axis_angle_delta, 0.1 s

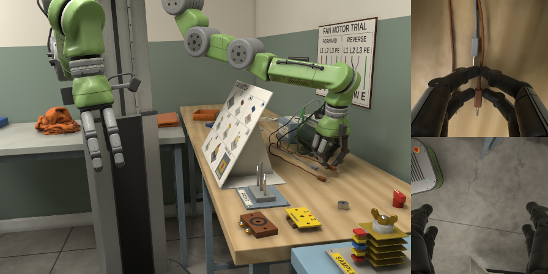R 554 -259 195, 8 6 -100, 98 -20 7, 126, tips 18 -74 147, 18 74 147, -18 74 147, -18 -74 147. L 550 405 41, -18 6 -98, 29 96 1, 0, tips 18 7 146, 18 -6 147, -18 -13 147, -18 11 147. Base. Camera 1201 -436 381, -82 52 -24, 54 84 -4

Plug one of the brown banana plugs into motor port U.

right position: 0.0 0.0 0.0; ring: 0.0 0.0 0.0
left position: 0.1 0.2 0.7; rotation: -0.37 0.91 0.19 0.2; thumb: 0.0 -0.4 -0.1; index: 0.0 0.5 -0.3; middle: 0.0 0.4 -0.1; ring: 0.0 -0.6 -0.2
base: 0.0 0.0 0.0
